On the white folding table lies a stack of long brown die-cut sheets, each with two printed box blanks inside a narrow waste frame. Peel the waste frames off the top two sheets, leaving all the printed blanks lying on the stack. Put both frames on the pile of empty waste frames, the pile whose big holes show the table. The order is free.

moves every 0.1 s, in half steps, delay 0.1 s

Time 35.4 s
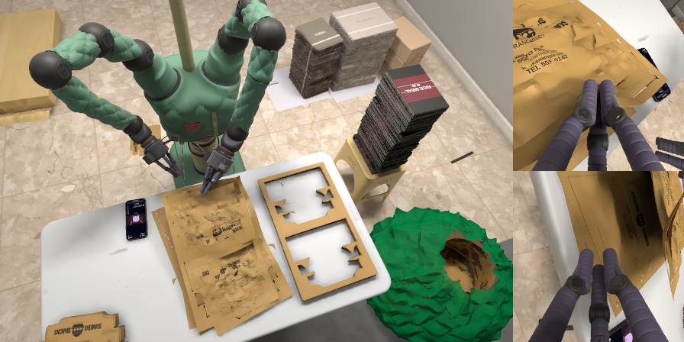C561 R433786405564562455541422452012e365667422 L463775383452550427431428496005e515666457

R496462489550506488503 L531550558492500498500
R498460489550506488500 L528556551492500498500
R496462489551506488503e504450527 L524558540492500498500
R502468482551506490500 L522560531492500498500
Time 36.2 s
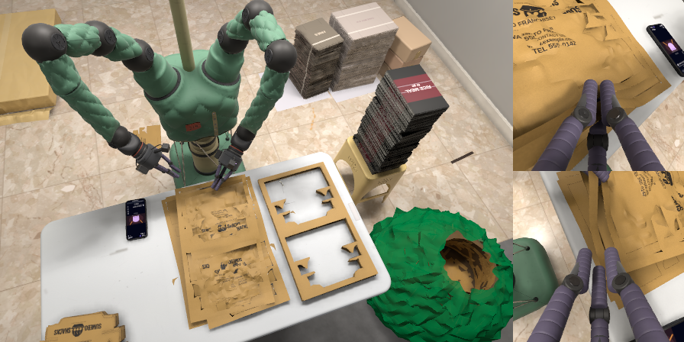C561 R434779397571569488528457414016e367654426 L471795395453544423430429502005e526684455

R526512456551506492500 L513540515
R531520461546504504500 L508526510
R534528464541502517500 L505512505498500500500
R538536467537500530500
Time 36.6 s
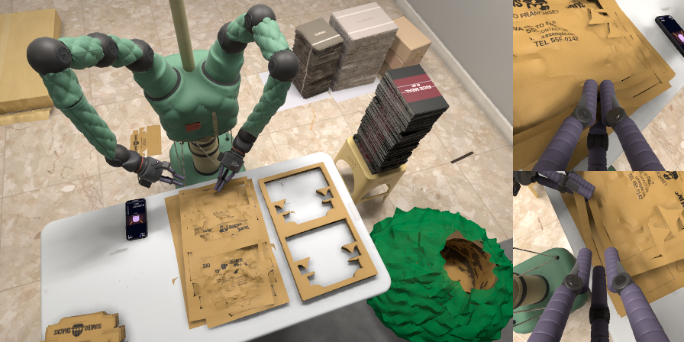C561 R438781391571570503526477406016e371659418 L472799396454543423429429503005e528691454

R540540467533500538500
R541540470532500541500
R541542470532500543500
R541542470530498543500
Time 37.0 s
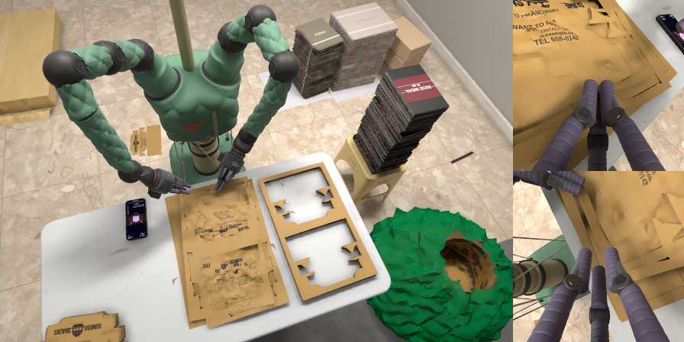C561 R445788386555581517529500404016e383663412 L472800396454543423429429503005e528691454

R539544471530498543500e562536466 Le506502491
R534548476525498538500e578562457
R528554483520500531500
R522558490
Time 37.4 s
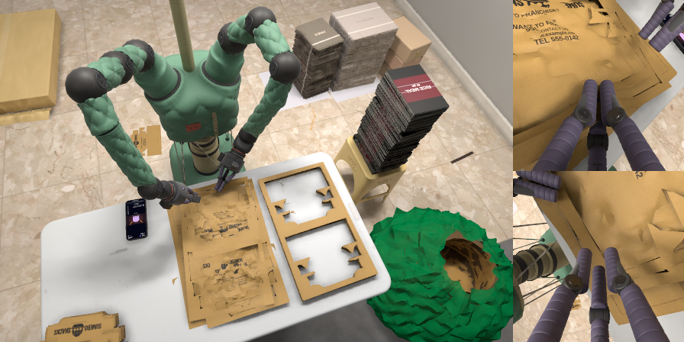C561 R450796382538587530529520406016e395672405 L472799396454543423429429503005e529691453

R517558497
R510552502
R504542503
R502532502 L500496502
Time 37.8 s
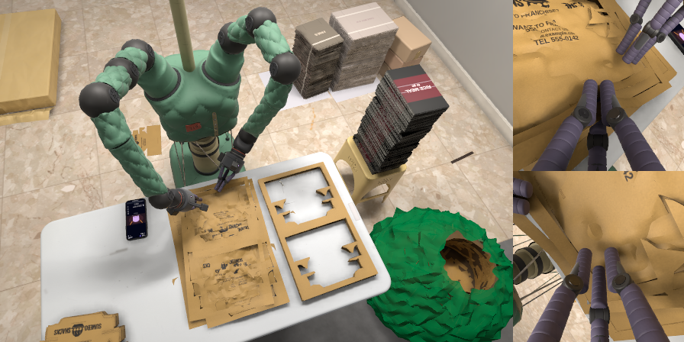C561 R452805382534588533527524407016e399679401 L472800396454543423429429503005e529691453

R500522502
hold
hold
hold
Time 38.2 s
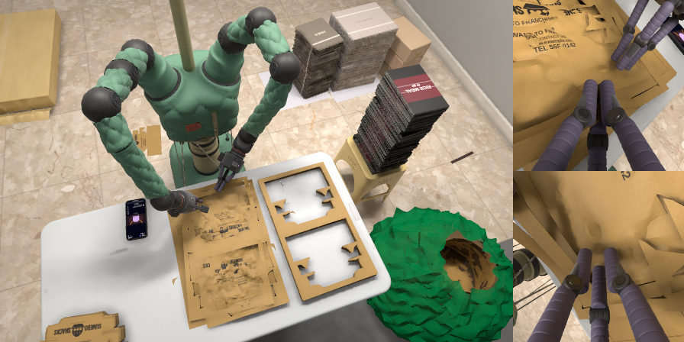C561 R453807382534588532527523407015e399681401 L472799396454543422429429503005e529691453

hold
hold
hold
L498498500
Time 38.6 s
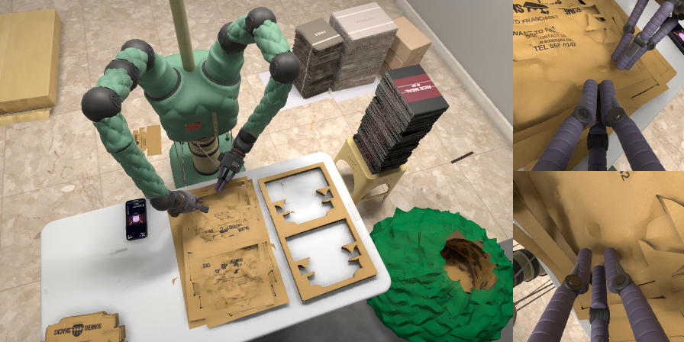C561 R453807381534588532527523407015e399681401 L472799396454543422429429503005e529691453

R499502504
hold
hold
hold
hold
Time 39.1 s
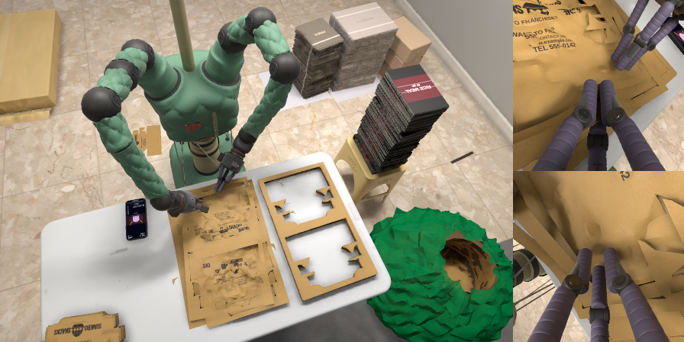C561 R453807381535588532527523407015e399681401 L472800396454543423429429503005e529691453

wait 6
R499504504 L500482500502500500500
R499506504 L498466500
L498446500504500501500
L496434499506500501500
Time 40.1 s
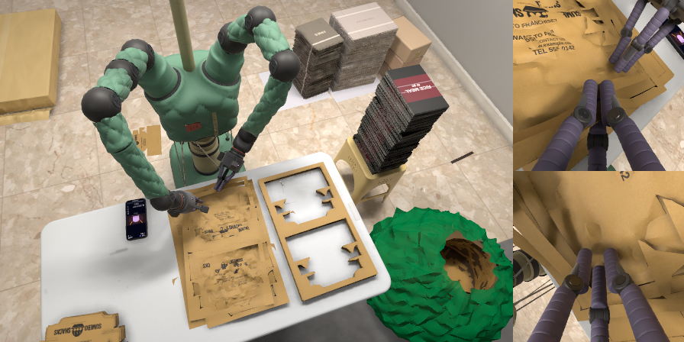C561 R453807381535588532527523407015e399681401 L472795396454544423430429502005e528687454

L498426498507500504500
L498422498508500502500
L497428495508500502500
R499506504 L498434491
